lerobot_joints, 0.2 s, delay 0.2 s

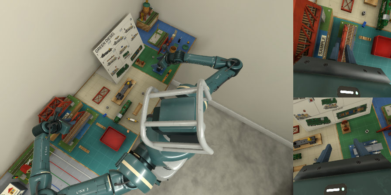R joints 69 109 -79 132 -107 42 25, 386 -410 149, 64 8 -76, 13 -99 1, 70. L joints 102 59 -112 94 -59 58 -58, 498 238 116, 9 -50 -86, -99 -17 0, 20. Torso joints 416. Base. Camera 71 231 1057, 19 -39 -90, -77 -63 11
{"right_j1.pos": 69.3, "right_j2.pos": 108.7, "right_j3.pos": -78.8, "right_j4.pos": 132.1, "right_j5.pos": -107.3, "right_j6.pos": 41.7, "right_j7.pos": 25.1, "right_grip.pos": 64, "left_j1.pos": 101.6, "left_j2.pos": 59.0, "left_j3.pos": -112.4, "left_j4.pos": 93.8, "left_j5.pos": -58.6, "left_j6.pos": 58.2, "left_j7.pos": -57.5, "left_grip.pos": 18, "t1.pos": 416.1, "forward.pos": 0.0, "left.pos": 0.0, "turn_left.pos": 0.0}

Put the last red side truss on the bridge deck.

{"right_j1.pos": 69.4, "right_j2.pos": 108.5, "right_j3.pos": -78.6, "right_j4.pos": 131.5, "right_j5.pos": -108.4, "right_j6.pos": 42.4, "right_j7.pos": 27.2, "right_grip.pos": 27, "left_j1.pos": 103.1, "left_j2.pos": 59.5, "left_j3.pos": -111.8, "left_j4.pos": 94.1, "left_j5.pos": -58.5, "left_j6.pos": 60.1, "left_j7.pos": -56.8, "left_grip.pos": 19, "t1.pos": 416.1, "forward.pos": -0.1, "left.pos": 0.2, "turn_left.pos": 0.0}
